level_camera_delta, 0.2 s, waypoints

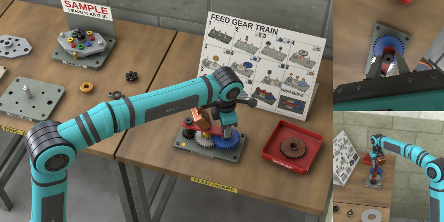R 78 1468 1130, 0 100 0, 20 0 -98, 35. Camera 1565, -6 77 64, 100 8 0

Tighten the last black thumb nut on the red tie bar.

R500500500499497500500
